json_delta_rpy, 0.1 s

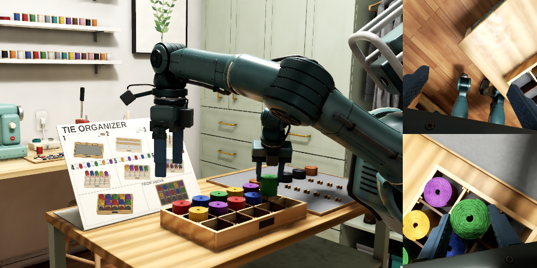R 359 -280 109, 7 -42 -91, -99 -16 0, 50. L 533 183 242, 0 0 -100, 0 -100 0, 110. Base. Camera 289 1025 443, 21 -97 -16, -98 -21 2

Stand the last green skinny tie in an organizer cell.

{"right": {"position": {"x": -0.4, "y": -1.0, "z": -8.0}, "grip": 0.41}}
